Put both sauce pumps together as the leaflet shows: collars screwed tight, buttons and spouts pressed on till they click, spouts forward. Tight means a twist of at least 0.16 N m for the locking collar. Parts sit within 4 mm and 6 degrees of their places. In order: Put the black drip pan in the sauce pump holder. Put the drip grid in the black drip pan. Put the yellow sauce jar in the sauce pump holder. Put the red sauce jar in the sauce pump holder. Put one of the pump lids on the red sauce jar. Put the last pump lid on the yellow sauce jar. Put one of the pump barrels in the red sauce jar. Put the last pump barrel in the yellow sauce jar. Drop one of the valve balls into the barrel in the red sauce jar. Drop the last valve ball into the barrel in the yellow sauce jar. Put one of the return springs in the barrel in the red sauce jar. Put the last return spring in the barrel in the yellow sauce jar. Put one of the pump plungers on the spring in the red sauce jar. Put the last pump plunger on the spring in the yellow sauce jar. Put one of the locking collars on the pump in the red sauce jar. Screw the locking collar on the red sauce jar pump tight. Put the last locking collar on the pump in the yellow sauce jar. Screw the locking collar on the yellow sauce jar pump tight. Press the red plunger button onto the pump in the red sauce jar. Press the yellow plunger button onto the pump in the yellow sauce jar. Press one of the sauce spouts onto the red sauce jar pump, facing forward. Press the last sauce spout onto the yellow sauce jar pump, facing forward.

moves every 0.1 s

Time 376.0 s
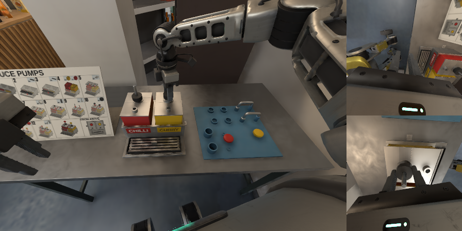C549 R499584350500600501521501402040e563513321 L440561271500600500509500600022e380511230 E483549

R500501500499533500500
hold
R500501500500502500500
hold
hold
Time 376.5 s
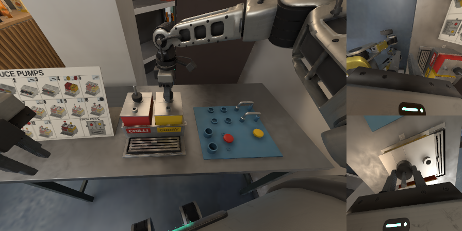C549 R499584350500600500492500400040e563512320 L440561271500600500509500600022e380511230 E483549

R500501500499499500514
R500501500499499500512
R500500500500500501500
hold
R500499500500496500500
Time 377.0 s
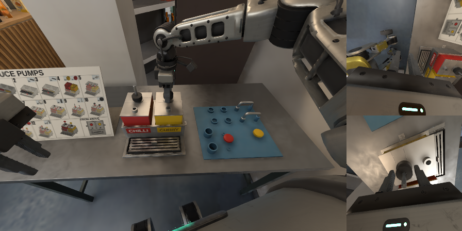C549 R499585350500600500492500400052e563512320 L440560271500600500509500600022e380511230 E483549

R500500500500477500500e499499500
R500500500500457500500
R500500500500448500500
R500500500500446500500
R500500500500446500500
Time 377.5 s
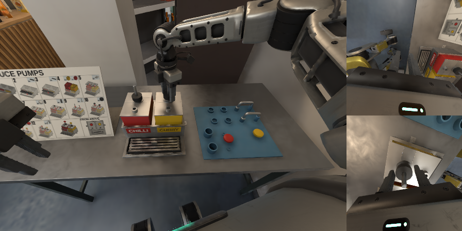C549 R499585350500600500562500422052e563514321 L440560271500600500509500600022e380511230 E483549

R500500500500446500500
R500500500500446500500
R500500500500447500500
R500500500500447501500
R500501500500446500500e501502500
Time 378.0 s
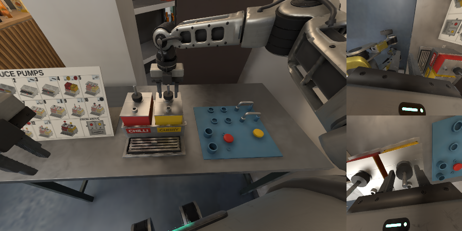C549 R499584350500600500600500503052e564517321 L440560271500600500509500600022e380511230 E483549

R500500500500446500500
R499499500500446500500
R500500500500446500500
R500501500499446500500
R500500500499446500500
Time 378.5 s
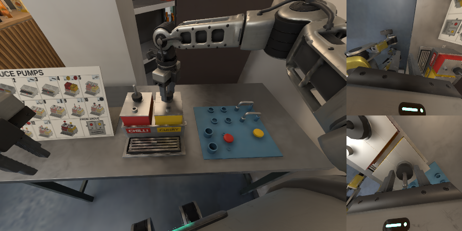C549 R499584350500600500549500587052e564519321 L440560271500600500509500600022e380511230 E483549

R500500500500446500500e500500500
R500500500500446501500
R500500500500446501500
R500500500500447500500
R500500500500447500500
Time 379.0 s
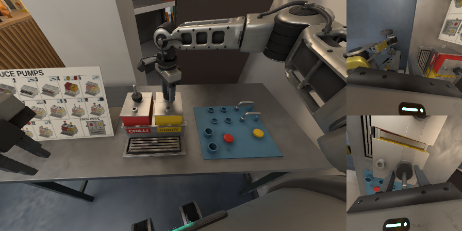C549 R499584350500600500442500581052e565520321 L440561271500600500509500600022e380511230 E483549

R500500500500446500500
R500500500500446500500
R500500500500446500500e500501500
R500500500500450500500
R500500500500469500500
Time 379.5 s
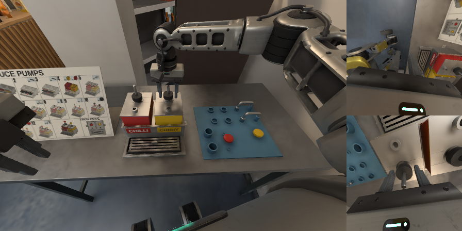C549 R499585350500600500400500503052e565522322 L440561271500600500509500600022e380511230 E483549

hold
hold
R500500500500500500500
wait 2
R500500500500500500460
R500500500500500500460
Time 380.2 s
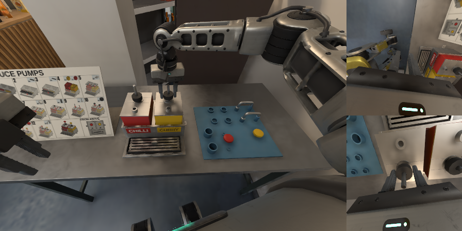C549 R499585350500600500401500485041e565522322 L440561271500600500509500600022e380511230 E483549

R500500500500500500460
R500500500500500500490
R500500500500504500490
R500500500500523500490
R500500500500543500500
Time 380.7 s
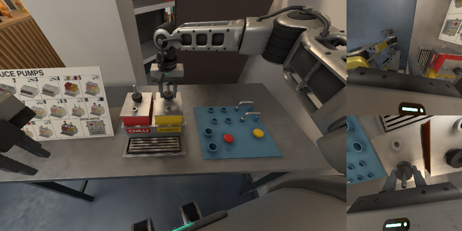C549 R499585350500600500400500509040e565522322 L440561271500600500509500600022e380511230 E483549

R500500500500552500500e498495500
R500501500500554500500
R500501500500554500500
R500501500500554500500
R500501500500554500500
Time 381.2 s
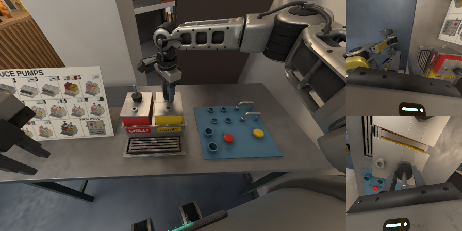C549 R499585350500600500456500590040e565520321 L440560271500600500509500600022e380511230 E483549

R500501500500554500500
R500501500500554500500e498495500
R500501500500554500500
R500501500500554500500
R500501500500554499500
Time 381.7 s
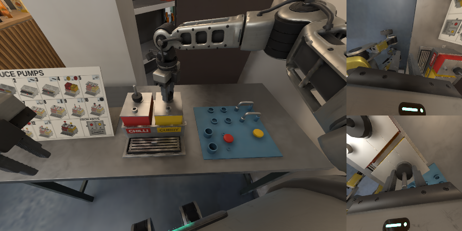C549 R499585350500600500546500589040e565519321 L440561271500600500509500600022e380511230 E483549

R500501500500554499500
R500501500500554500500
R500501499500554500500e499494499
R500501499500554500500
R500501499500553500500
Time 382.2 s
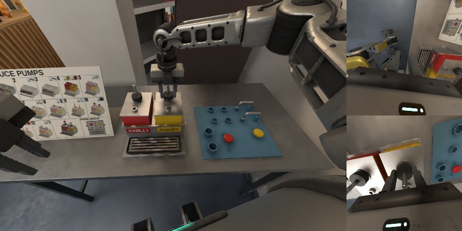C549 R499585350500600500600500497040e564516321 L440560271500600500509500600022e380511230 E483549

R500501500500554500500
R500501500499554500500
R500501500500554500500
R500501500500554499500
R500501500500554500500e497493499
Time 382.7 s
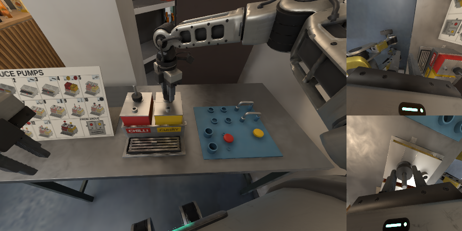C549 R499585350500600500549500413040e563514321 L440560271500600500509500600022e380511230 E483549

R500501500500554500500
R500501500500550500500
R500500500500531500500
hold
R500500500500502500500
